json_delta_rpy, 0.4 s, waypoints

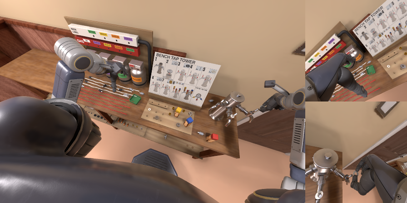R 520 -420 1051, 0 0 -100, 86 -51 0, 5, tips 18 32 107, 18 59 108, 6 44 64, -10 42 58, -22 41 52. L 382 295 1131, 0 0 -100, -100 0 0, 96, tips 15 12 123, 21 -106 124, 4 -106 125, -13 -107 122, -28 -104 102. Base. Camera 98 23 1507, 50 18 -85, 33 -94 0

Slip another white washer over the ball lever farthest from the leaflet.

{"right": {"position": {"x": -0.4, "y": 3.8, "z": -14.6}, "grip": 0.00, "thumb": {"thumb_x": 0.0, "thumb_y": 2.7, "thumb_z": -2.7}, "index": {"index_x": 0.7, "index_y": -4.1, "index_z": -1.7}, "middle": {"middle_x": 0.0, "middle_y": 0.1, "middle_z": 0.0}, "ring": {"ring_x": -0.4, "ring_y": -0.5, "ring_z": 0.7}, "little": {"little_x": 0.6, "little_y": -0.8, "little_z": 0.5}}, "left": {"position": {"x": 0.3, "y": -0.2, "z": 0.0}}, "base": {"forward": 0.0, "left": 0.2, "turn_left": 0.0}}
